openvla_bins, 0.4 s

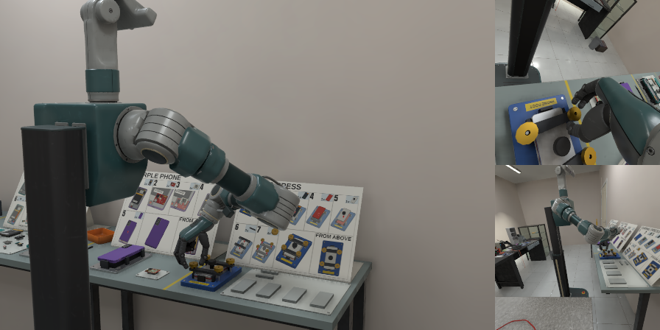R -163 294 1507, 0 99 15, -94 5 -33, 33, tips 15 23 124, 24 71 126, 6 71 125, -10 40 66, -22 39 60. Base. Camera 561, 0 -99 -14

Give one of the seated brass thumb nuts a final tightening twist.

128 128 128 128 128 128 53 128 134 129 128 121 128 128 122 129 128 128 128 128 128 128 128 128 128
